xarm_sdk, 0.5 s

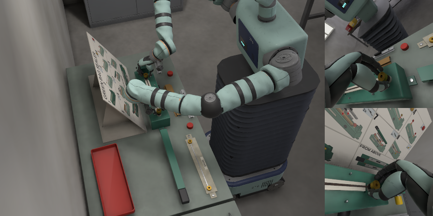R 520 -146 92, 0 0 -100, 82 -58 0, 26, tips 13 20 105, 18 59 106, 3 58 105. L 520 77 91, 0 1 -100, 91 42 0, 26, tips 12 -20 105, 18 -59 105, 3 -59 105. Base. Camera 743 1011 1245, -16 -62 -76, -96 28 -3
right.set_servo_cartesian([520.3, -146.4, 91.6, -179.7, 0.0, 54.8])
right.set_gripper_position(277)
right.move_thumb(12.9, 19.8, 104.8)
right.move_index(18.0, 58.9, 105.9)
right.move_middle(3.3, 58.5, 105.5)
left.set_servo_cartesian([519.6, 76.8, 91.2, 179.8, -0.3, 115.1])
left.set_gripper_position(279)
left.move_thumb(12.5, -19.8, 104.6)
left.move_index(18.0, -59.0, 105.1)
left.move_middle(3.4, -58.9, 105.4)
base.move(0.0, 0.0, 0.0)

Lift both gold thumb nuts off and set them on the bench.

right.set_servo_cartesian([519.4, -145.5, 91.2, -179.6, 0.2, 55.0])
right.set_gripper_position(148)
right.move_thumb(12.9, 25.3, 104.8)
right.move_index(18.0, 50.9, 106.0)
right.move_middle(3.2, 52.7, 105.5)
left.set_servo_cartesian([519.9, 77.3, 90.4, 179.7, -0.3, 115.1])
left.set_gripper_position(170)
left.move_thumb(12.5, -25.3, 104.6)
left.move_index(18.0, -55.5, 105.0)
left.move_middle(3.4, -54.4, 105.4)
base.move(-0.1, 0.1, 0.0)
